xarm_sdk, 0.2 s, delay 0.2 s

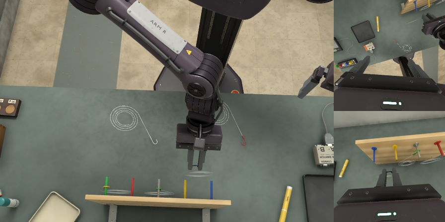R 537 138 215, 54 22 -81, 39 -92 1, 16. L 359 335 468, 0 0 -100, 0 -100 0, 110. Camera 700 132 1028, -31 -15 -94, -43 90 0
right.set_servo_cartesian([537.1, 138.0, 215.0, 179.1, -35.8, 23.4])
right.set_gripper_position(120)
left.set_servo_cartesian([359.1, 335.2, 468.1, 180.0, 0.1, 0.0])
left.set_gripper_position(850)

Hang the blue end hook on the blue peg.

right.set_servo_cartesian([535.6, 184.5, 213.6, 179.0, -35.7, 23.9])
right.set_gripper_position(4)
left.set_servo_cartesian([359.4, 336.8, 467.5, 180.0, 0.1, 0.0])
